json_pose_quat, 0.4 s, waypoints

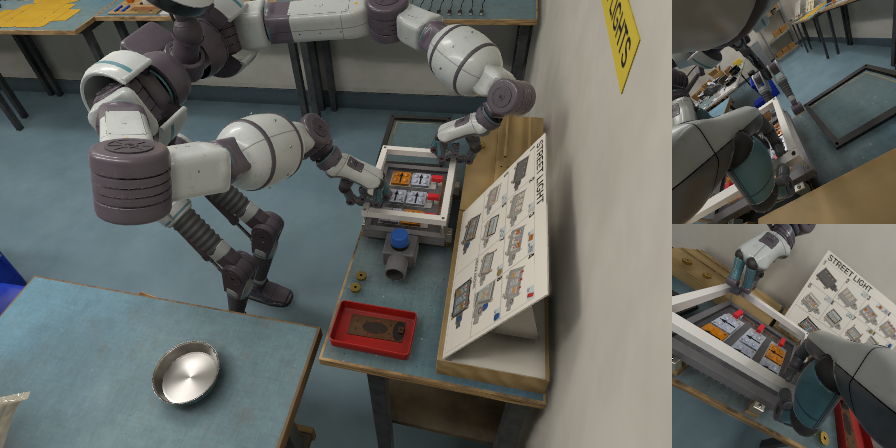R 626 -96 914, 3 -1 -100, 99 12 3, 2, tips 24 41 133, 27 72 136, 9 55 79. L 786 127 913, -3 -1 -100, 99 15 -3, 2, tips 25 -42 133, 28 -72 135, 9 -55 78. Base. Camera 995 -907 1769, -35 61 -71, 91 39 -12
{"right": {"position": [0.626, -0.096, 0.914], "rotation": [0.012, 0.665, 0.747, 0.006], "gripper": 0.002, "thumb": [0.024, 0.041, 0.133], "index": [0.027, 0.072, 0.136], "middle": [0.009, 0.055, 0.079]}, "left": {"position": [0.786, 0.127, 0.913], "rotation": [0.007, -0.650, -0.760, 0.013], "gripper": 0.002, "thumb": [0.025, -0.042, 0.133], "index": [0.028, -0.072, 0.135], "middle": [0.009, -0.055, 0.078]}, "base": [0.000, 0.000, 0.000]}

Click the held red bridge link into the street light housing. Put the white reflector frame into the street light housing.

{"right": {"position": [0.626, -0.096, 0.902], "rotation": [0.007, 0.665, 0.747, 0.008], "gripper": 0.001, "thumb": [0.026, 0.055, 0.126], "index": [0.030, 0.058, 0.127], "middle": [0.009, 0.055, 0.080]}, "left": {"position": [0.786, 0.127, 0.901], "rotation": [0.009, -0.654, -0.756, 0.009], "gripper": 0.000, "thumb": [0.026, -0.055, 0.126], "index": [0.030, -0.059, 0.127], "middle": [0.009, -0.056, 0.078]}}
